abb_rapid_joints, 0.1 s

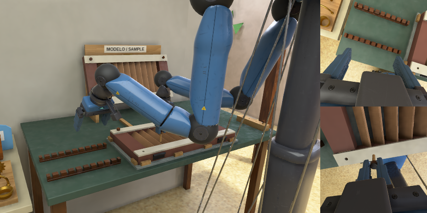R joints -42 13 92 0 -106 49, 404 75 125, 0 -1 -100, -13 -99 1, 17. L joints 38 -7 128 19 -94 -32, 419 391 216, 52 0 -85, 0 -100 0, 94. Torso joints 810. Base. Camera -385 777 558, 72 -63 -30, -65 -76 5
T_ROB_R: MoveAbsJ [-42.0,13.5,92.3,-0.2,-106.1,49.4], vmax, fine, tool0;
T_ROB_R: g_MoveTo 16.7;
T_ROB_L: MoveAbsJ [38.1,-7.4,127.7,18.7,-94.2,-32.2], vmax, fine, tool0;
T_ROB_L: g_MoveTo 94.0;
Set_torso [810.2];
Set_base [0.0,0.0,0.0];

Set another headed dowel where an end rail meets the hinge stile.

T_ROB_R: MoveAbsJ [-46.3,19.5,83.6,0.1,-103.1,53.8], vmax, fine, tool0;
T_ROB_R: g_MoveTo 0.5;
T_ROB_L: MoveAbsJ [38.1,-7.4,127.7,18.8,-94.2,-32.2], vmax, fine, tool0;
Set_base [-0.1,0.0,0.0];
